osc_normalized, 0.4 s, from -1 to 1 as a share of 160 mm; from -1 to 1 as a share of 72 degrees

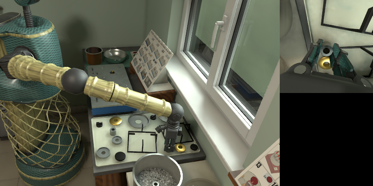R 978 -309 40, 1 0 -100, -11 99 0, 32. Base. Camera 982 -1243 1006, -16 81 -57, 97 23 5

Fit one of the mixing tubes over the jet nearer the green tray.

[-0.044, 0.051, 0.220, 0.000, 0.000, 0.000, 0.54, 0.000, 0.000, 0.000]
